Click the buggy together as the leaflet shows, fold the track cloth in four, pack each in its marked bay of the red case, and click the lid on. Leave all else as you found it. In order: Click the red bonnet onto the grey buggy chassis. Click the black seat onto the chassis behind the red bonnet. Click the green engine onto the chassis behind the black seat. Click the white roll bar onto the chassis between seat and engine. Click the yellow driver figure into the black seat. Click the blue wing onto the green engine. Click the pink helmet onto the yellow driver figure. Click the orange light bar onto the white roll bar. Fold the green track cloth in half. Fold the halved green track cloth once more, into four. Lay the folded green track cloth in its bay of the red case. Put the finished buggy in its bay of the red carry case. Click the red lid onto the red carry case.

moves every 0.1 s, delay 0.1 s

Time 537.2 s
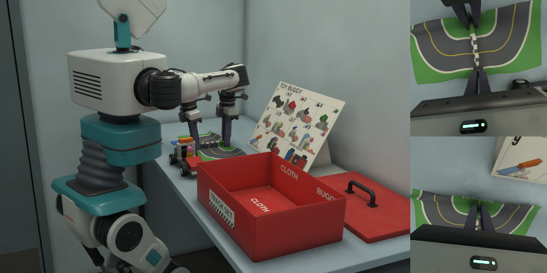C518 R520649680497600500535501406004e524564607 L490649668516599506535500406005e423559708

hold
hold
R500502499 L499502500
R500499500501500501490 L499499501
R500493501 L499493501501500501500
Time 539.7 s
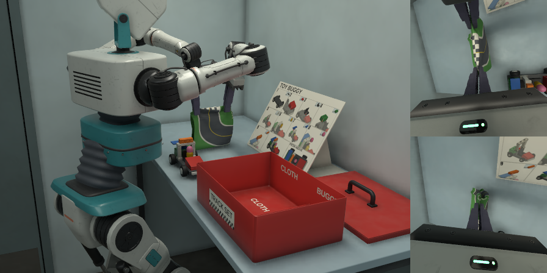C518 R522613677487596526534529410004e538547585 L491613665506595532534528410005e434535695

R512524469493500498500 L512523470494500498500
R512523469493500498500 L512522469494500497500
R512522469494500497500 L512522468493500497500
R512522468494500497500 L512521468493500497500
R513521468494500498500e506501485 L512521469494501498500
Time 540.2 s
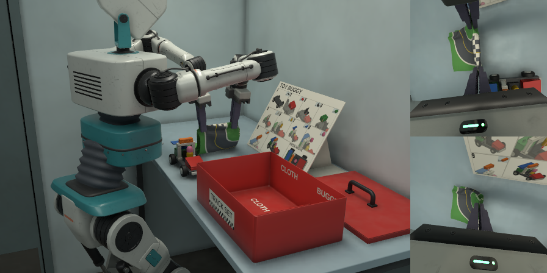C518 R528626659492599514535516408004e543550575 L498626648510597521535516408005e443543690

R513521469494500498500 L512522469494501498500
R512522469494500498500 L512522469494500497500
R512523468494500498500 L512522469495500497500
R512521468495500498500 L512521469495500498500
R512521469495500498500 L512521469495500498500
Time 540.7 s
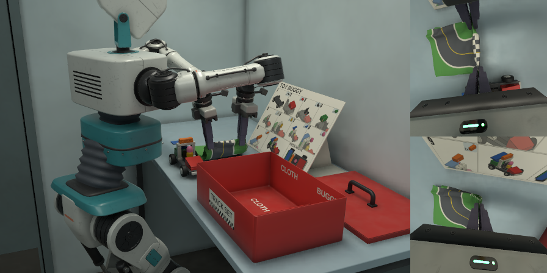C518 R535638642495600504535506407004e546553566 L504638631514598511535506407005e452552682

R511519473496500498500 L511519472496500498500
R510517477497500499500 L509516477497500499500
R507511483498500499500 L506511483498500499500
R504507489 L504507490
R502503495499500499500 L502503496
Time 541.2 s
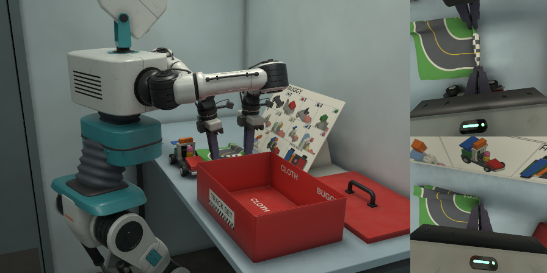C518 R539646630497600500535501406004e547555559 L508645619516599507535501406005e457558675

hold
L500500500499500500500
hold
R500500501500500500540 L500500500500500500540
R500499501500500500540 L500499500500500500540
R500498500500500500540 L500498500500500500540
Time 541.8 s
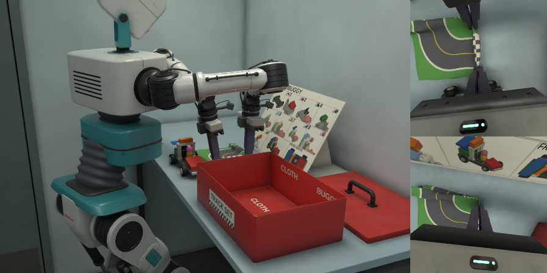C518 R539646630497600499535500406004e547555559 L509646619516599506535500406005e457558675

R500497500500500500540 L500498500500500500540
R500497499500500500540 L500497499500500500540
R501496497500500500534 L501495497500500500534
R502492496 L502492495
R502484495 L502484495
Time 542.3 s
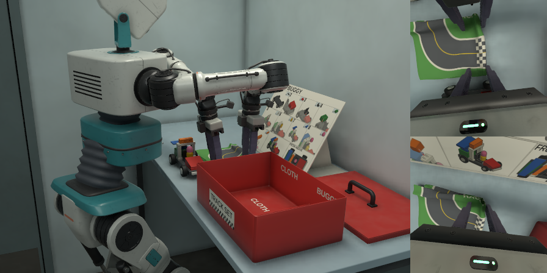C518 R539644629497600499536500407044e547554558 L509644618516599506535500406045e457557674

R502476495 L502476496
R501472497 L501472497
R500473499e498486497 L500473499
R500480500 L500480500
R500488499 L500488500
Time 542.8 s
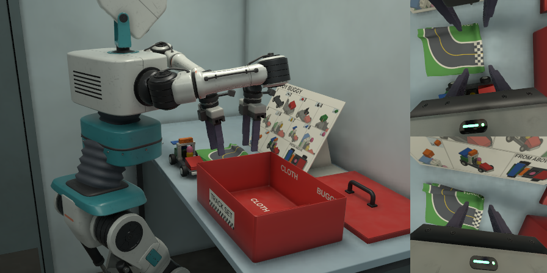C518 R540631628497600500535501406060e546548554 L509630617516599506535500406060e457551674

R500494499 L501494500
R501498500
hold
R500501500 L500501500
hold
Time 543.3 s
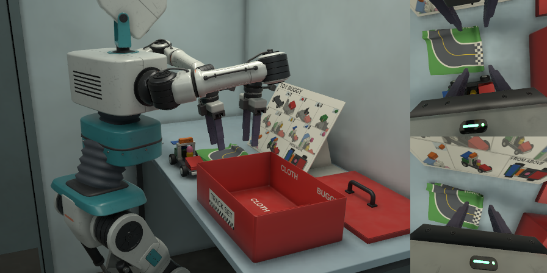C518 R540629628497600499535500407060e546548554 L510628617516599506535500407060e457550674

hold
R500507500 L500507500
R500515501 L500515500
R500526501499501500500 L500526501
R499533501 L499533501500501500500
R499533501 L499533501
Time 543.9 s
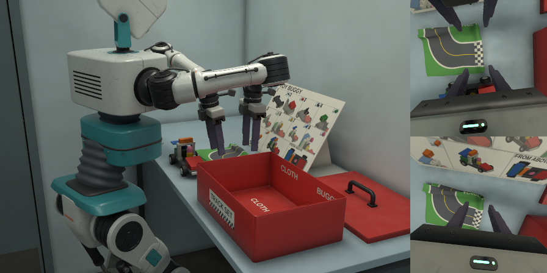C518 R540637628497600498535499406060e547552557 L509637617516599506535500406060e457555673

R499528501 L500528501
R500519501 L500519501
R501511501 L500511500
R500505500 L500505500
hold
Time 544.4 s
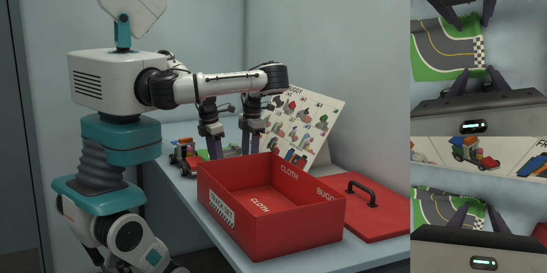C518 R540648628497600498535500406060e547557559 L509648617516599506535500406060e458560673

hold
hold
R498501504500500500480 L498501504500500500480
R497502508499500500460 L496502508500500500460
R496502510 L496502511
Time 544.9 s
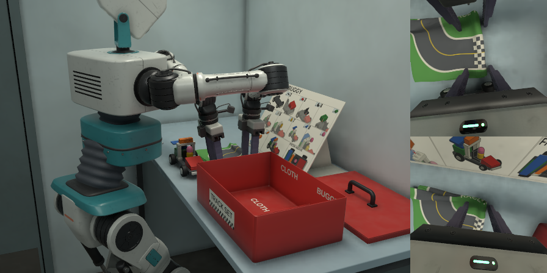C518 R539649630497600499535500406051e547557560 L509648619516599506535501406049e457560674

R496502510500500500460 L496502511500500500460
R497502509500500500490 L497502510500500500490
R496503509500500500493e498499511 L497502509499500500495
R498502507500500500493e498497509 L497502507500500500495
R499502503500500500492e499499504 L498502503500500500495
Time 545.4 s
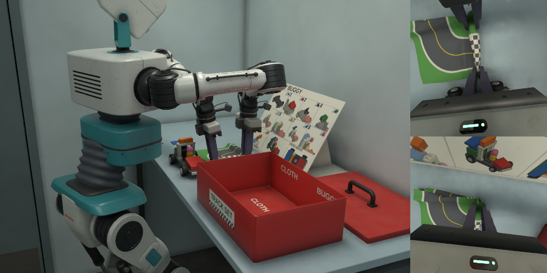C518 R537649635497600498535500406020e546556565 L507648623516598506535500406012e455559679

R500502500500500500490 L499502501500500500494
R501502499500500500494
R501502500500500500495
R501502500499500501495 L500502500
R500502500499500501495
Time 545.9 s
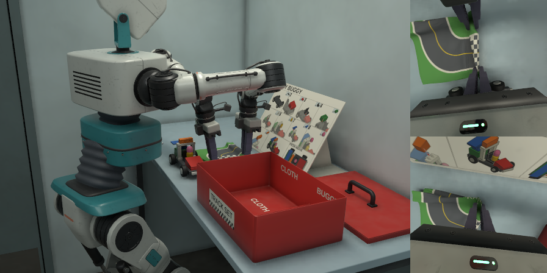C518 R537648635497600498535500406011e546556565 L507648624517598506535500406007e455559679

R500502500500500500500
hold
hold
R500498500 L499497501
R500492502 L499492502
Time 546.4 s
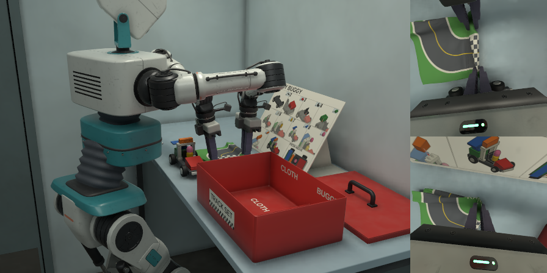C518 R537648635497600498535500406010e546556565 L507648624516598506535500406007e455559679

R499483504 L499482504
R498473506 L498473506
R497464508 L497464508
R497459509 L496459508
R497457510 L497457509
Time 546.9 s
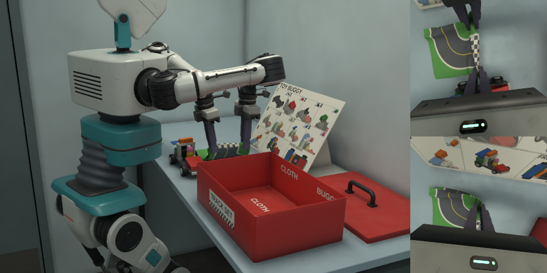C518 R536632638497600499535500406010e545549566 L506632627517598506535500406007e451550683

R496457509 L497457510
R496456509 L496457510500499501500
R496456510 L496457509500497501500
R496457510 L497457509500497500500e489476502
R497457509 L497457510500497500500
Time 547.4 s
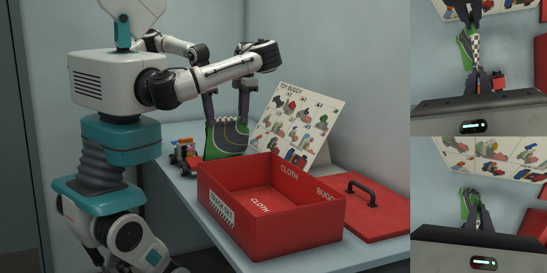C518 R534608644497600498535500406010e542539570 L504608633516598506537500407007e445538686

R496456509e489478509 L496456509500497500500
R494457508500501500500 L494457508500497500500
R492458505500503500500 L492458508501500500500
R492461501500507500500 L490460509501504500500
R494468493500518500500 L489468512500514500500
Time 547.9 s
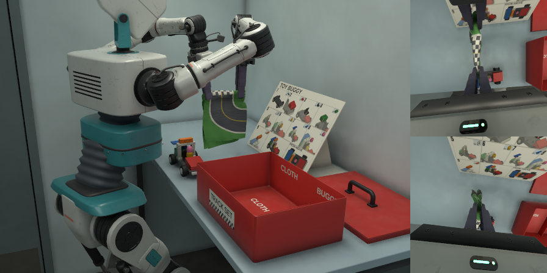C518 R530585647497600499530500404010e536529573 L500584637516598507538500407007e438528687

R495476486500528500500 L490477517500524501500
R495482482500533500500 L492482519500529501500
R493484481500534500500 L494484519500530500500
R490485482499532500500 L496485517500529500500
R489485483499530501500 L497485516500526500500
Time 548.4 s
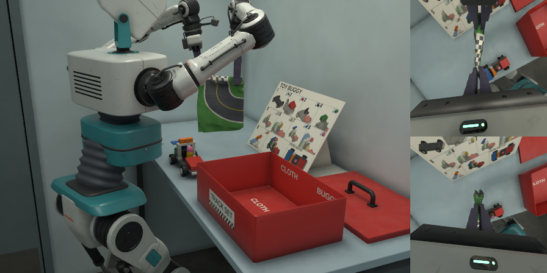C518 R526574638497600501472500404005e535521564 L496573647517598497487499401007e431531696

R489486486500526501490 L498487513500522500500
R489488489500521500500 L499488509501517500500
R491491492499514500500e494489493 L498491506501510500500e497495500
R494494495499509500500 L498494503
L499497502500501500500
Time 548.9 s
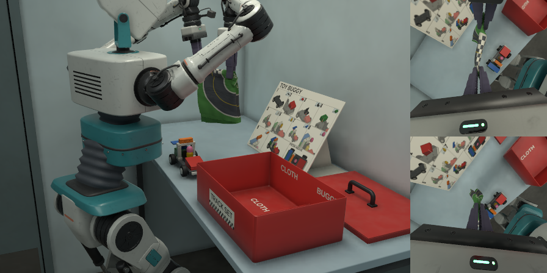C518 R521568633497600502441500419005e532516558 L495567652516598493462500408007e429531697

hold
R501500500
hold
hold
hold
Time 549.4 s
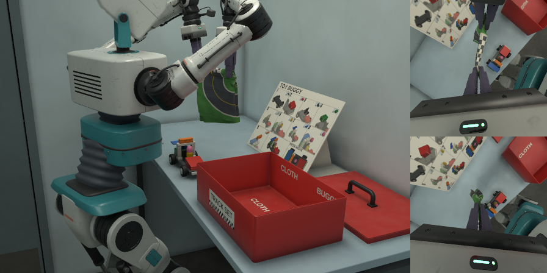C518 R521567632497600502440500420005e532516558 L495567652516598492461499408007e429531698

B499500501
B494500508
B485500520
B475499534
L497499500 B465498546
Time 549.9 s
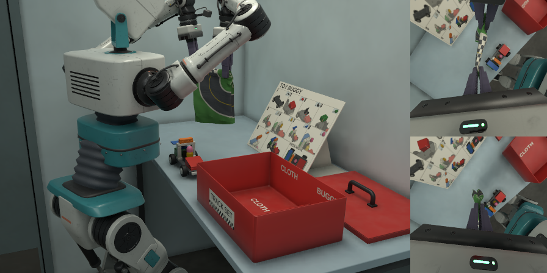C518 R514568634497600501445499417005e529516561 L487567652517598493467499406007e418531694

R499499500 B457498557
B451498565
L498500501 B448497570
R500500500 B446496572
B447496572
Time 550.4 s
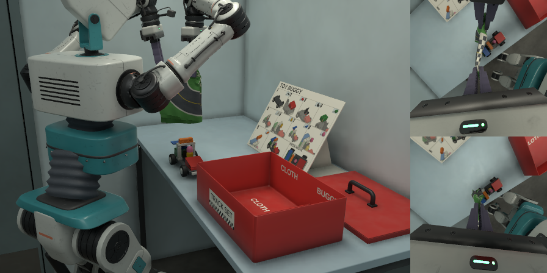C518 R481567636497600501467499406005e514516568 L451567646518598498491499400006e374531669

L500500500501499501500 B450496569
L500500500 B454497562
B461498553
R502501500 B469499542
R502501501 L501501501 B478499530
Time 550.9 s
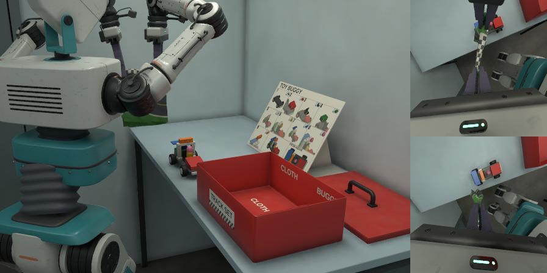C518 R453567630497600500488500401005e500516572 L421567633518598503514500401006e341531639

B489500516
R503501500 L502501501 B497500502
R502501501 B498500489
B495500477
R501499498 L500499498500501500500 B491500466
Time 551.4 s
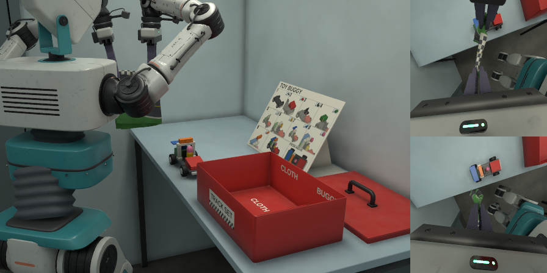C518 R453568626497600500488499401005e500516567 L422567630517598502513500401006e341531635

B488501456
B486501447
R501500500500500500500 B484501439
B483501433
R501500499 L500499499 B482501428
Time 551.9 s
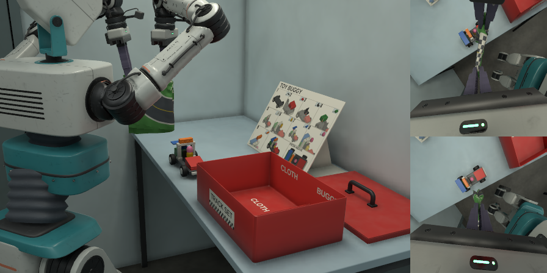C518 R468568603496600501467500405005e501516535 L438567613518598498491500400006e360531636

B481501425
B480501423
B480502424
B481502426
B482501430
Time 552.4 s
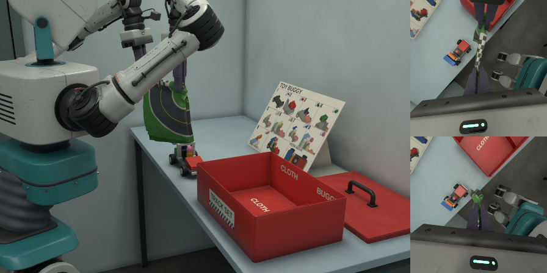C518 R479568567497600502442500419005e492516493 L454567586516598493463500407006e386531630

B484501435
B486501442
B488501451
B490500461
B492500472
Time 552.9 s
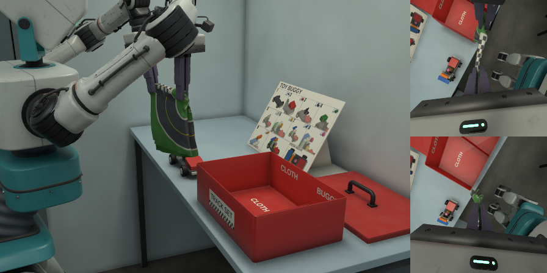C518 R481568541497600503426500433005e478516466 L460567564514598490445500417006e403531622

R500500501 B495500483
L499500502 B500500492
B509500489
B521499475
B534499458
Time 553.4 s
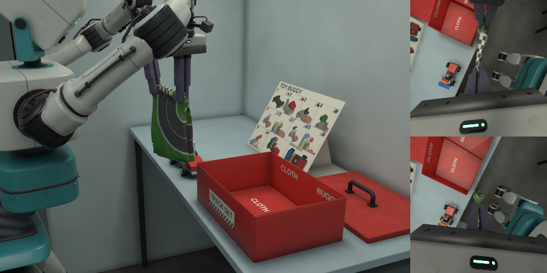C518 R485567535498600502422500438005e477516461 L465567560514598489439500421006e412531621

B544498445
R502501499 L502501500 B550497437
B551497435
B549497438
L499500500 B542498446
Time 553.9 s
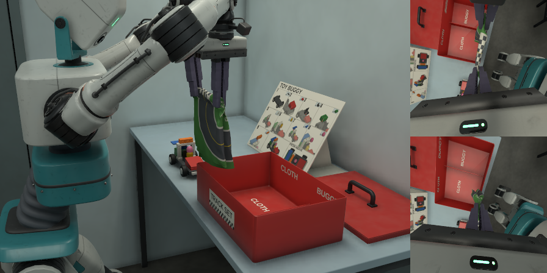C518 R511568519498600503410500457005e486516448 L498567548511598486423500437006e460531620

B532498459
B519499475
hold
R498498501 L497499502
hold
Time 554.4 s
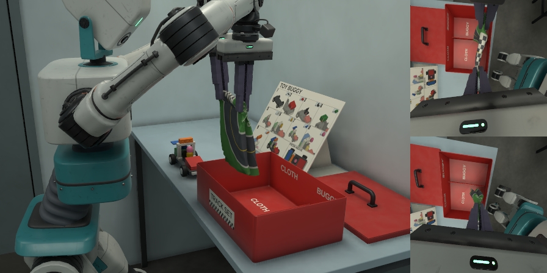C518 R519568512498600503406500465004e489516444 L508567542510598485418500443006e477531616

hold
hold
hold
R500500500
hold
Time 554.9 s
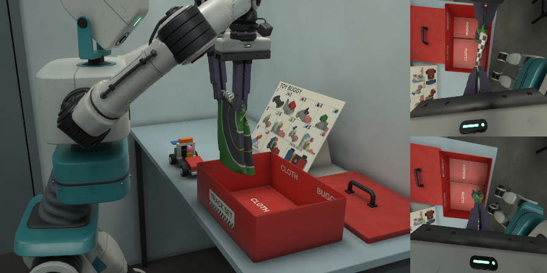C518 R519567512498600503406500465004e489516444 L508567542510598485418500443006e477531617

hold
hold
L500500500
R500500500
hold
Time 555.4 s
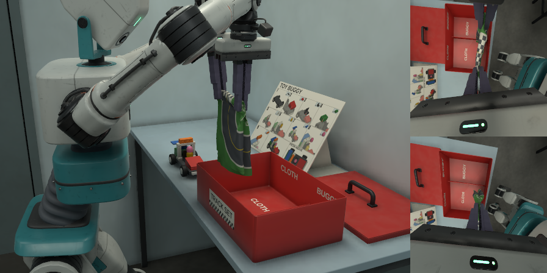C518 R519568512498600503406500465004e489516444 L508567542510598485418500443006e477531617

hold
hold
hold
hold
hold
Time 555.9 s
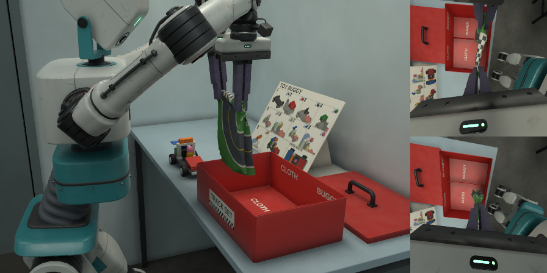C518 R519568512498600503406500465004e489516444 L508567542510598485418500443006e477531616

hold
hold
hold
hold
hold
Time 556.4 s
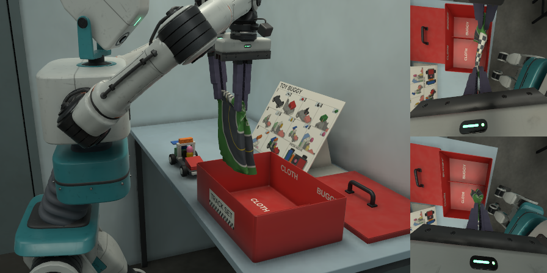C518 R519568512498600503406500465004e489516444 L508567542510598485418500443006e477531616

hold
hold
hold
hold
hold
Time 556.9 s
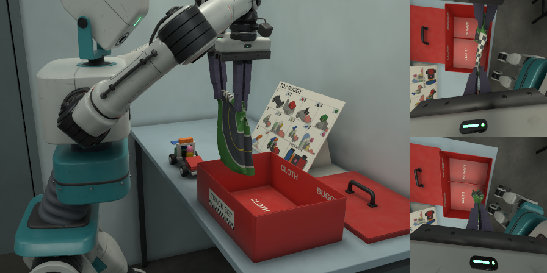C518 R519568512498600503406500465004e489516444 L508567542510598485418500443006e477531616

hold
hold
hold
hold
hold
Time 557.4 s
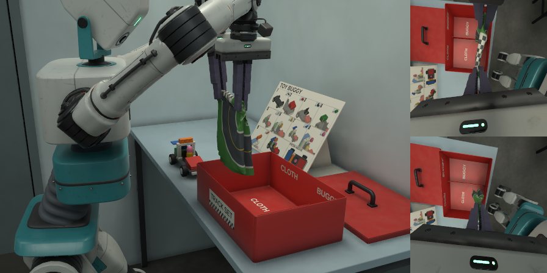C518 R519568512498600503406500465004e489516444 L508567542510598485418500443006e477531616

hold
hold
hold
R499504500500500500500 L498504501
R497509500 L497509501
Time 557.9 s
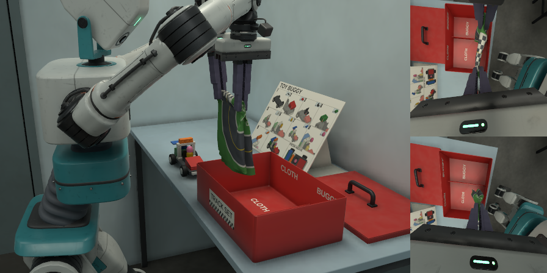C518 R519568512498600503406500465004e489516444 L508568542510598485418500443006e477531617

R495517501500500500500 L494517501500499500500
R493524502500499500500 L491524501500498500500
R490530501 L489531501500498500500
R489534499 L489534500
R489536497 L489535498500499500500
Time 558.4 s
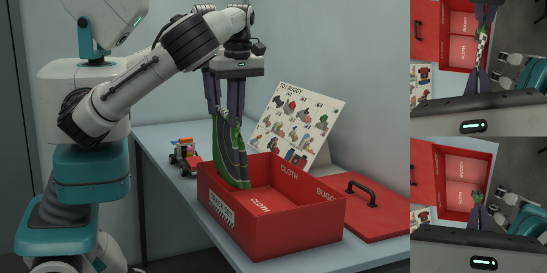C518 R515582513499600503407500463004e490520440 L503582543511598485419500441006e478538622

R489535496 L489535496500498501500
R491535496 L490535497500498501500
R495534498 L494534498500498500500e501512505
R508529504500500500500 L508529504500498499500
R522523509501500499500 L522524509501498499500
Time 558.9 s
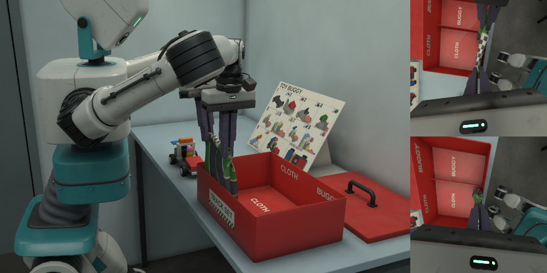C518 R512601512498600503407500463004e494527438 L501600542512598486422500438006e479546624

R529521512501500498500 L529521512501497499500
R529521511501500497500e510507515 L529520512501497498500
R529521512501500497500 L528521513501497498500
R529522512501500497500 L528523512501497498500
R528524511501501497500 L529525512502496497500
